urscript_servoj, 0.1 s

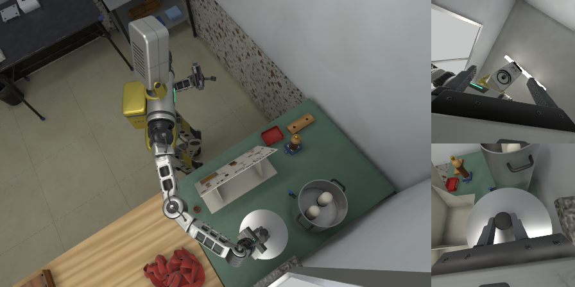R joints 63 83 -60 47 -52 78 -76, 438 -625 268, 57 39 -72, 56 -83 0, 33. L joints -32 -3 7 128 -28 82 3, 218 148 366, 10 -46 88, -10 87 47, 110. Torso joints 461. Base. Camera 354 -738 1525, -6 40 -92, 99 -8 -10
servoj([1.1072, 1.4496, -1.0512, 0.8122, -0.9147, 1.3551, -1.3304]) # right
rq_move(177) # right
servoj([-0.5498, -0.0505, 0.1146, 2.2383, -0.4818, 1.4268, 0.0578]) # left
rq_move(0) # left
set_torso([0.461])
set_base([0.000, 0.000, 0.0000])

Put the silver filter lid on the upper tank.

servoj([1.3040, 1.3608, -0.9883, 0.7494, -1.1289, 1.4559, -1.1917]) # right
rq_move(199) # right
servoj([-0.5501, -0.0500, 0.1157, 2.2378, -0.4808, 1.4277, 0.0580]) # left
set_base([0.000, 0.000, 0.0002])
